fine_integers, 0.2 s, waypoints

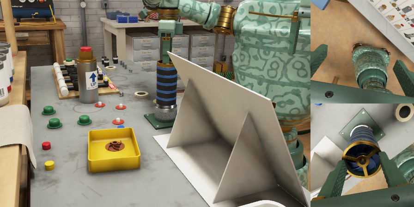R 508 -223 222, 0 -1 -100, -85 -53 0, 54. L 526 220 304, 0 0 -100, 0 -100 0, 110. Base. Camera 1263 372 430, -71 -61 -36, -65 76 1
50831,-22309,22184,27414,-15238,43,5436,52637,22020,30405,31412,7,-39,11000,0,0,0

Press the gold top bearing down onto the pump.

50904,-23000,24332,27435,-15321,83,5436,52604,21990,30536,31416,10,-12,11000,10,-4,-1
